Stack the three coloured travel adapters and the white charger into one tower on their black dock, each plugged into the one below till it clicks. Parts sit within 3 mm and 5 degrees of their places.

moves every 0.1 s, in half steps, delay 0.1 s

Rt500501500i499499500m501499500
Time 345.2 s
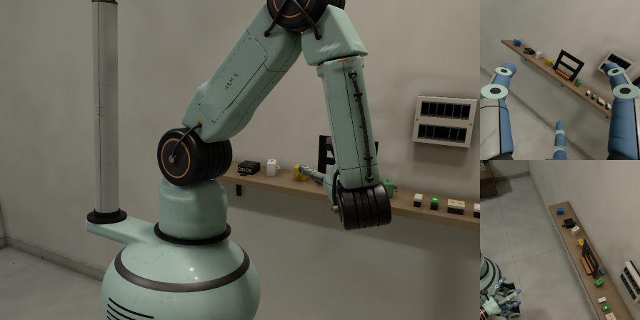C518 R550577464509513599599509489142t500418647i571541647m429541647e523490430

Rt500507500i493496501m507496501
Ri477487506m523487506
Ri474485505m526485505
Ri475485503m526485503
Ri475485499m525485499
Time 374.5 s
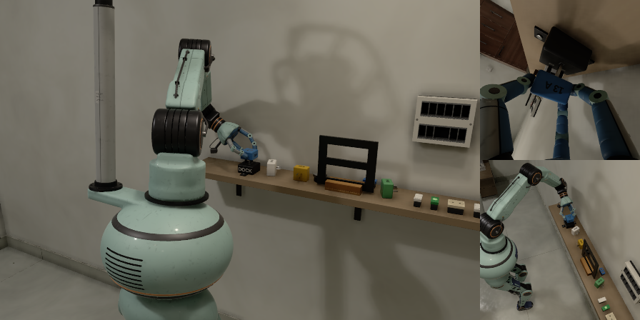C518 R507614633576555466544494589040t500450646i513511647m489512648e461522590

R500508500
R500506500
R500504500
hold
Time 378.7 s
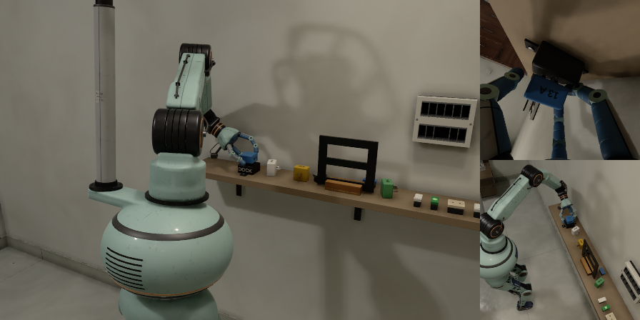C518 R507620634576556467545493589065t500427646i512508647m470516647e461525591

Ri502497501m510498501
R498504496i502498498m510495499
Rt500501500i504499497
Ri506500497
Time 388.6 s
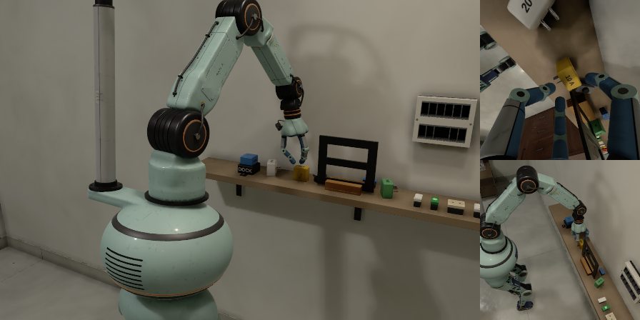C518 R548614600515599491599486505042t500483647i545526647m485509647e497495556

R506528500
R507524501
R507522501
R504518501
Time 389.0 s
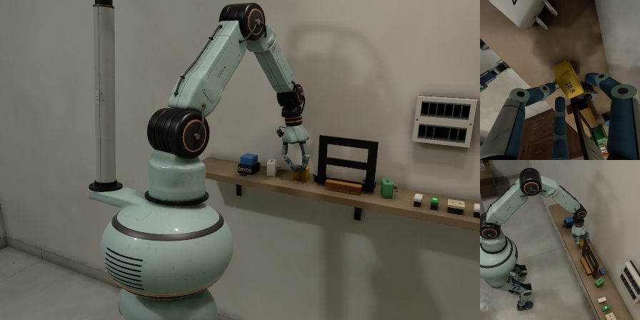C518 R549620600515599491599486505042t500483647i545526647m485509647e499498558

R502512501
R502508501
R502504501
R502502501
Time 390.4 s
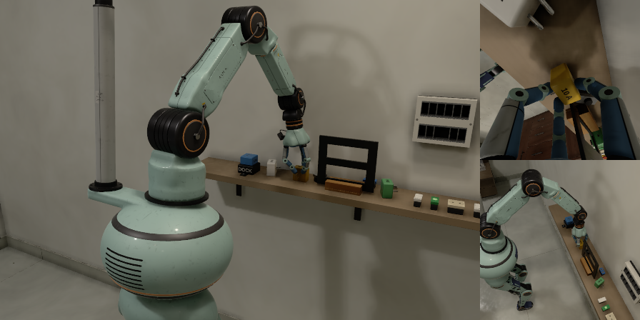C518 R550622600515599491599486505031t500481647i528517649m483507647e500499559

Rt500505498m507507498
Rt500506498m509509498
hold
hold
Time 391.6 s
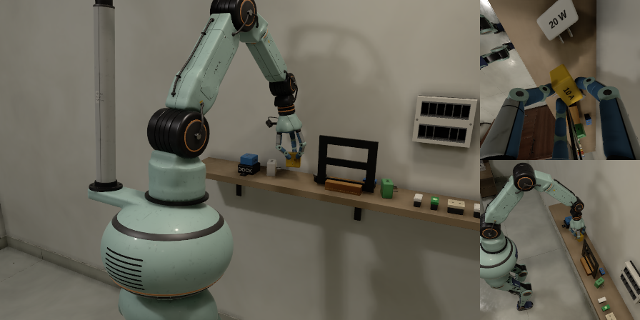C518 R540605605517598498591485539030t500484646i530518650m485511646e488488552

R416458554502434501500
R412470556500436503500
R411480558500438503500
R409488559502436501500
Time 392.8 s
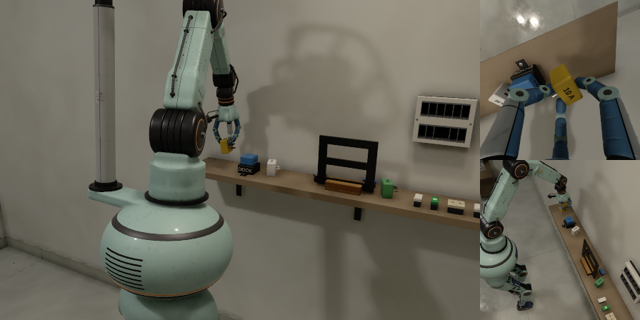C518 R482607639504599516471486595030t500484646i530518650m485511646e470491564

R457546519501462498500
R472536511503476500500
R488524505502488501500
R499512502500496500500
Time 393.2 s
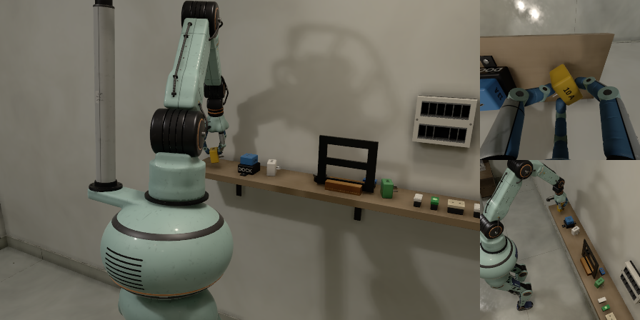C518 R474617643501599517448486584030t500484646i530518650m485511646e468496570

R500506500500498500500
hold
hold
hold
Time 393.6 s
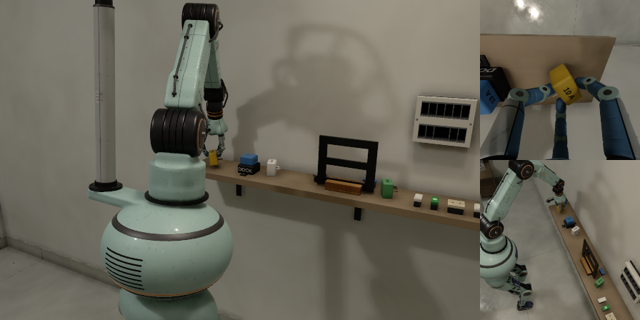C518 R473618643500599517447486584030t500484646i530518650m485511646e468496570

hold
hold
R501498498
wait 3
R502508501502500501500
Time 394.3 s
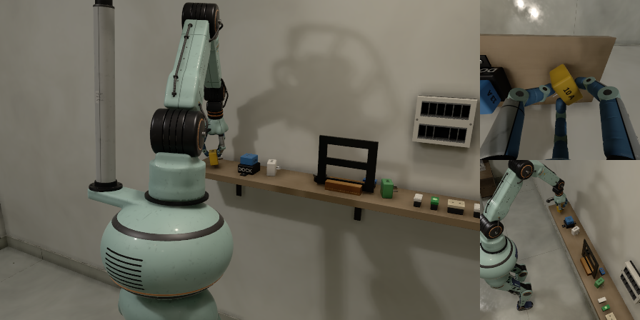C518 R474618643500599517447486584030t500484646i530518650m485511646e468496570

R503514500503500505500
R503514500503500505500
R501512498503500503500
R498510499503500503500
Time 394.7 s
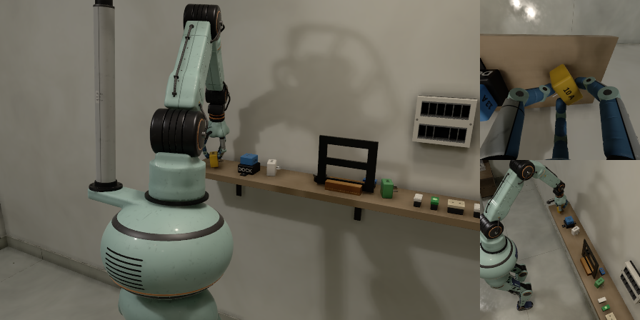C518 R474621643497598519448483583030t500484646i530518650m485511646e470497571

R500508500
hold
hold
hold
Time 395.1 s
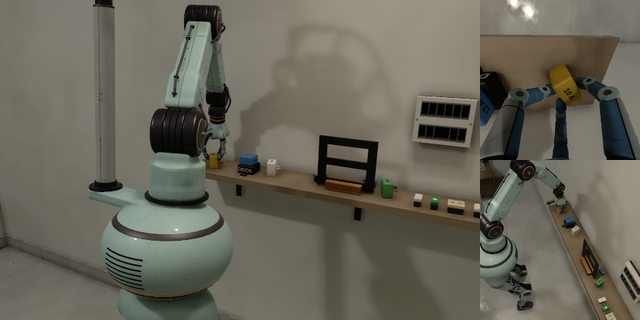C518 R474622643496598520448481583030t500485645i530518650m485511646e470497571

Rt500481500i513507500m487507500
Rt500484497i519511499m490506497
Rt500485496i520512499m490506497
Rt500493500i508504498m493503500
Rt500499503i497498498m497500502
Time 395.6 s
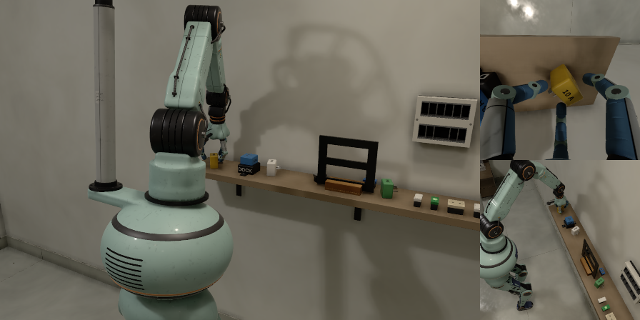C518 R474622643496598520448481583062t500468642i547528649m475517643e470497571

Rt500503504i493495498m500498503
hold
hold
hold
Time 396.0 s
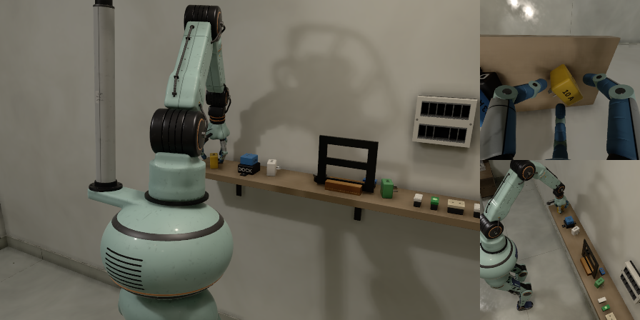C518 R474622643496598520448481583058t500469646i542524647m473516646e470497571

hold
R500490497
R500480497
R498462496498502499500
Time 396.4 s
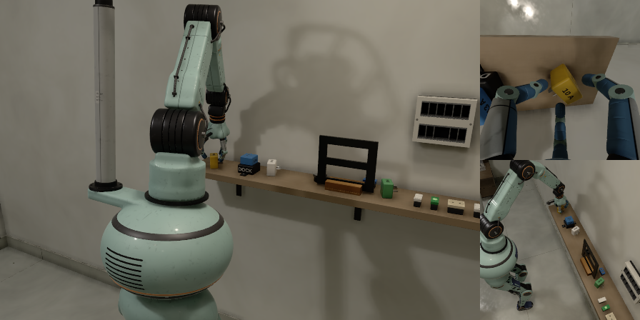C518 R474620643497598520448481583056t500470647i541524647m474516646e470496570

R495452496497506495500
R486454501495512488500
R477464509493518478500
R467478519492524467500
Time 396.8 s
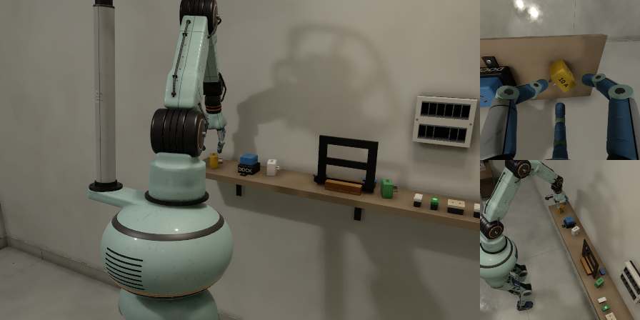C518 R472610643507598516454489588056t500470647i541524647m474516646e465492566

R460494528494532458500
R454508532499538452500
R453516530505538449500
R458520524508534451500
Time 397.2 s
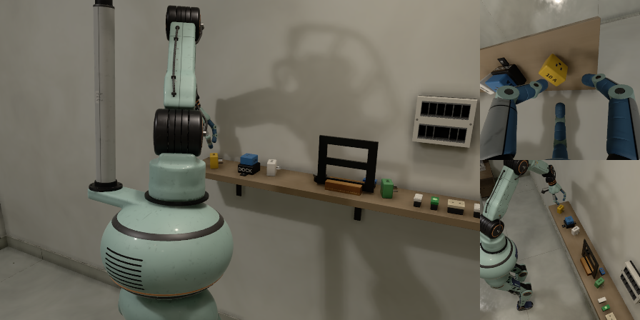C518 R463611649543590509476502597056t500470647i541524647m474515646e451502576

R467522517510530458500
R479520509508520472500
R489512504505510485500
R497506500502504491500
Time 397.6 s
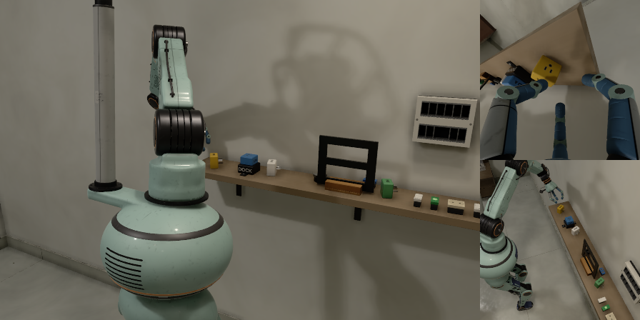C518 R459614651563577505492500600056t500470647i541524647m474515646e441512583

hold
R500500500500500500500
hold
Rt500487500i492495499m509494500
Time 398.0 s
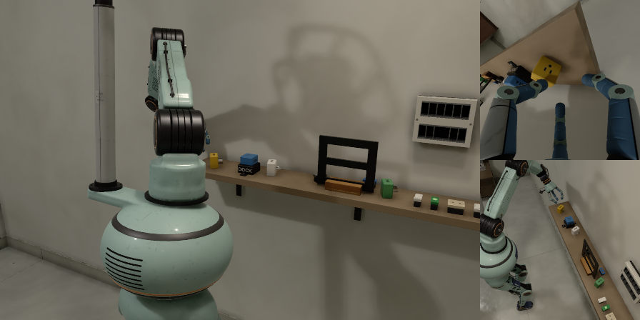C518 R458614651564576505493500600056t500470647i541524647m474515646e441513583

Rt500467500i486492502m511493501
Rt500467500m512493500
Rt500477500i487493502m508495500
Rt500486499i485491499
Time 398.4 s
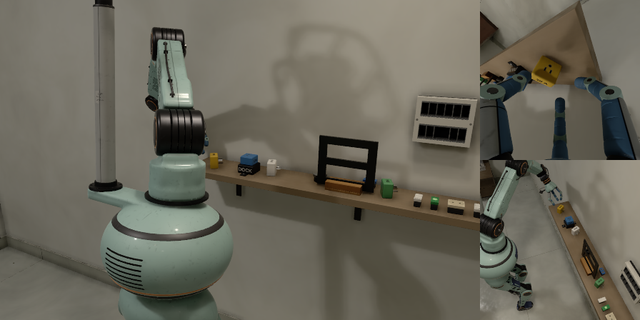C518 R458614651564577505493500600060t500438647i529517649m485509647e441513583

Rt500491500i484491498
hold
Rt500498500
hold
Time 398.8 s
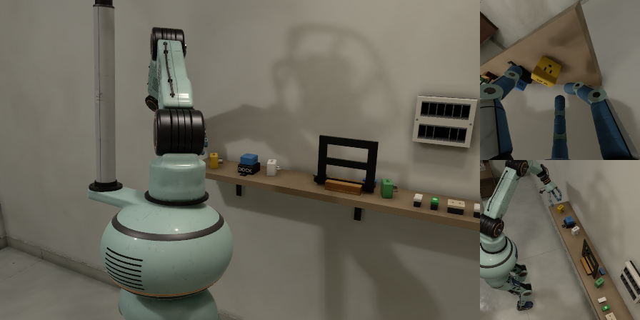C518 R458614651564577505493500600052t500427647i512507647m488507647e441513583

hold
R509508502t500498500
R517516502
R521520503
R521522503500498500500
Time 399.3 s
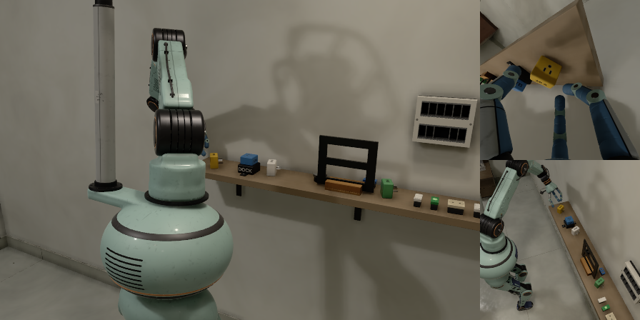C518 R461616652564576505493500600052t500425647i512507647m488507647e442514584

R523524501
R520522499
R518522497
R518520497
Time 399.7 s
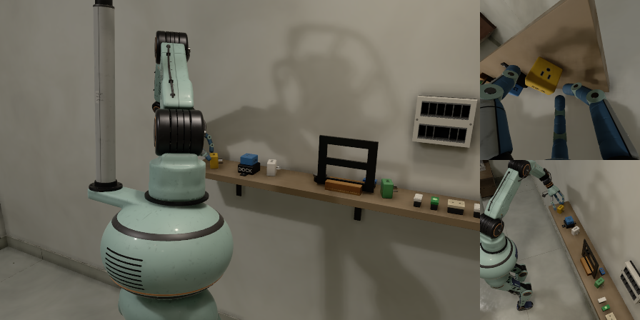C518 R465621652564577505492500600053t500425647i512507647m488507647e443516586

R515518497
R513516498
R510512498
R505506497
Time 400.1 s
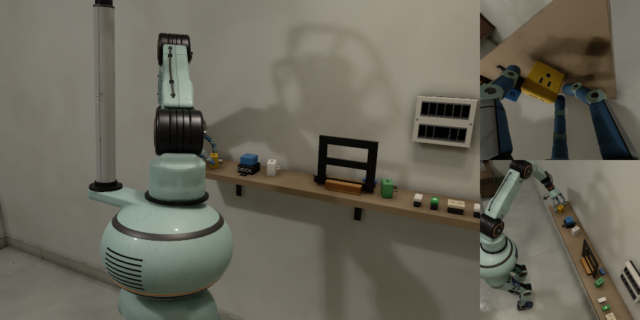C518 R469625651564577505492500600053t500425647i512507647m488507647e445518587

hold
R500500500
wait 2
Rt500511500
Rt500520502
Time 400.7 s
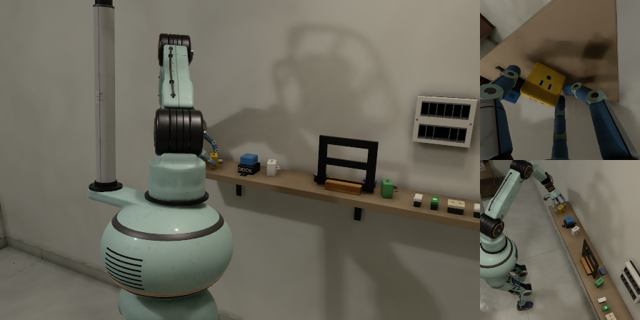C518 R469626651564577505492500600053t500425647i512507647m488507647e445518587

Rt500520501
Rt500518499
Rt500516497i500499499
Rt500519497m501498499
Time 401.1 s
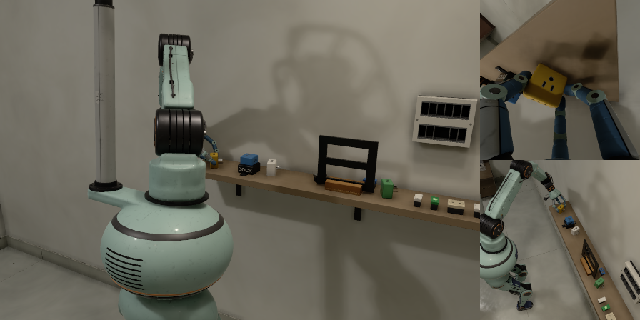C518 R469626651564577505492500600041t500445648i511509647m488509647e445518587

Rt500522496i501493498m501494498
Rt500526495i501489497m502490497
Rt500528494i500484495m502485495
Rt500530494i498483495m502482494
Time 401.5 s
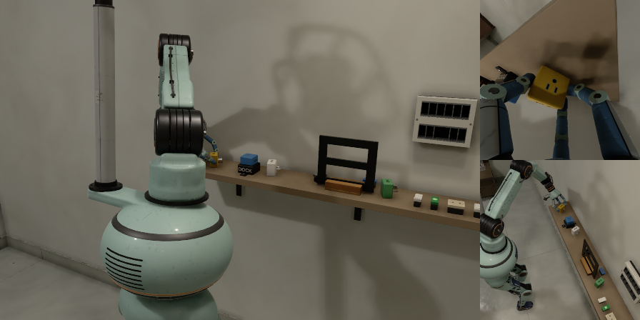C518 R469626651564576505492500600040t500450646i512512647m488512647e445518587

hold
hold
R500494500
R498486499499498502500
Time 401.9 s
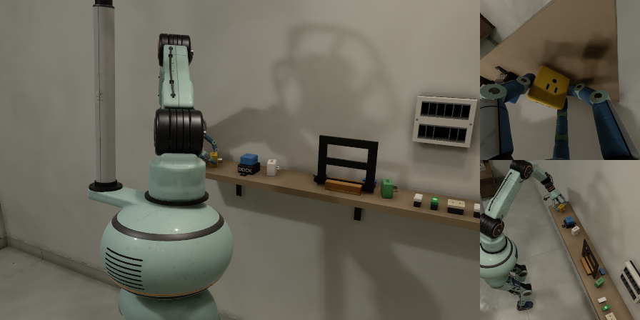C518 R469625651564577505492500600040t500450646i512512647m489512647e445517587

R500476497492494501500
R504468493484486500500
R512464486470474501500
R521466479456464502500
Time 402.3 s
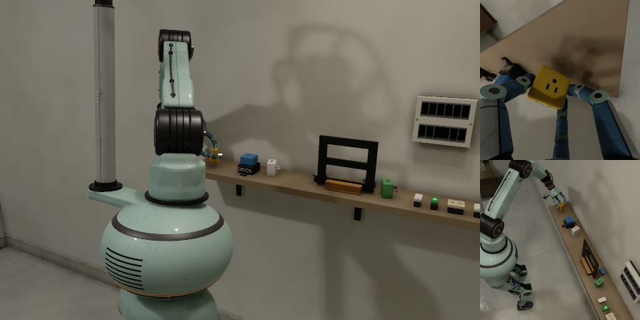C518 R470619649563577502480513597040t500450646i512512647m489512647e447513584

R532468475448456502500
R538470472444452504500
R540470469442450506500
R542470467441450507500
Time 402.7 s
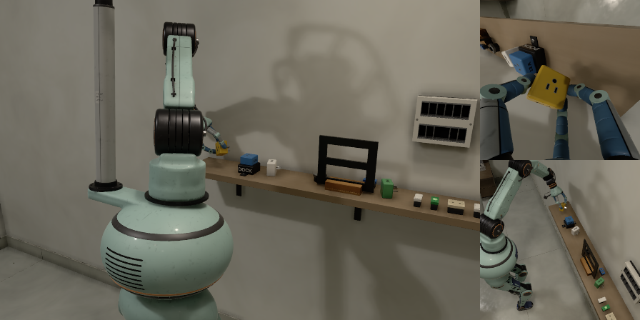C518 R478612643562578493449548572040t500450646i512512647m489512647e452508581

R542468467440448509500
R544470467441448510500
R544470467440448512500
R542472467441450513500
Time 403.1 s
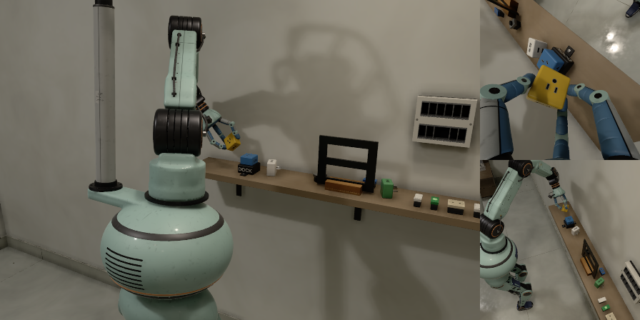C518 R487606635561577482426564521040t500450646i512512647m489512647e457504578

R540478469441450513500
R540484469441450513500
R543488468442448516500
R542492470442450518500
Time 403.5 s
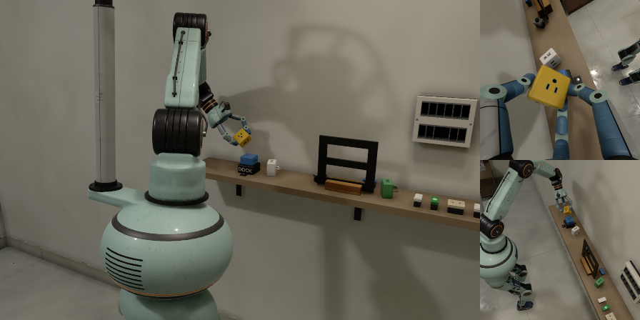C518 R495602629562574473422556471040t500450646i512512647m488512647e460503577

R540498472442452516500
R538504475444452515500
R531508479450458515500
R527510481457464513500
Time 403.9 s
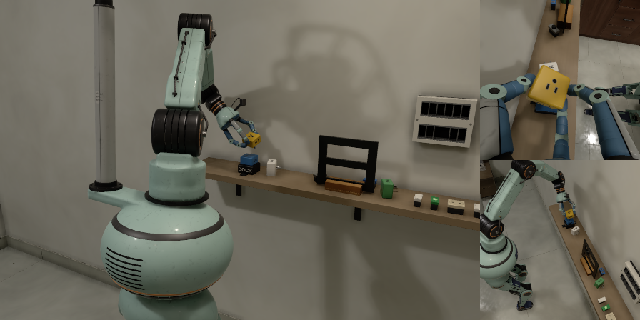C518 R505602622565568465438520424040t500450646i512512647m488512647e464504578

R519510487468472509500
R512508492478480507500
R507504495486490504500
R504502498493494502500
